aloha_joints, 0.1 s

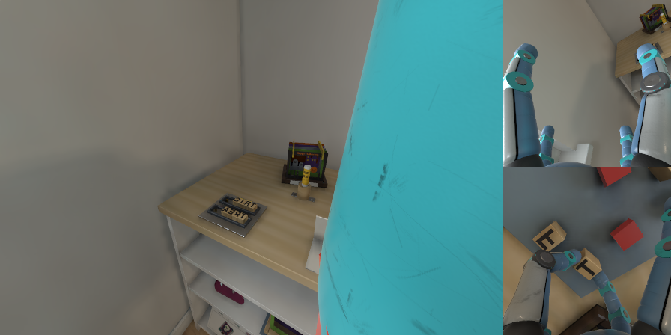R joints -35 53 32 77 -114 82 125, 77 -717 38, -3 7 -100, 97 25 -1, 23, tips 0 -18 123, 92 0 112, 0 18 124, -93 0 112. L joints 11 42 20 115 -64 72 -128, 409 290 410, 36 -93 -7, -92 -37 11, 126, tips 0 73 123, 73 0 123, 0 -73 123, -73 0 123. Torso joints 608. Base. Head -59 25. Camera 123 -79 375, 47 -78 -42, -86 -51 0
[0.186, 0.726, 0.352, 2.002, -1.122, 1.263, -2.226, 1.00, 0.000, 0.073, 0.123, 0.073, 0.000, 0.123, 0.000, -0.073, 0.123, -0.073, 0.000, 0.123, -0.614, 0.921, 0.553, 1.344, -1.988, 1.433, 2.179, 0.18, 0.000, -0.018, 0.123, 0.092, 0.000, 0.112, 0.000, 0.018, 0.124, -0.093, 0.000, 0.112, 0.608, 0.000, 0.000, 0.000, -1.030, 0.437]

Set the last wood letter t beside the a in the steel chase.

[0.186, 0.726, 0.352, 2.002, -1.121, 1.264, -2.226, 1.00, 0.000, 0.073, 0.123, 0.073, 0.000, 0.123, 0.000, -0.073, 0.123, -0.073, 0.000, 0.123, -0.682, 0.941, 0.611, 1.482, -1.953, 1.495, 2.264, 0.06, 0.000, -0.016, 0.122, 0.089, 0.000, 0.114, 0.000, 0.012, 0.121, -0.092, 0.000, 0.111, 0.608, 0.000, 0.000, 0.000, -1.030, 0.437]
